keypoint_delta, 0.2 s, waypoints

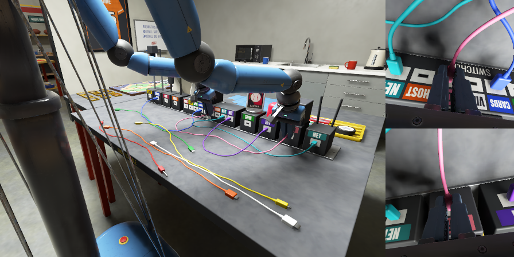R 354 313 685, 27 92 28, -71 0 70, 10. L 80 313 959, 25 93 26, -71 0 70, 11. Base. Camera 377, 0 39 92, 100 1 0

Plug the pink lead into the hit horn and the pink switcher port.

R505505505492500507507500493 L505505506507500491492500505 B500500500
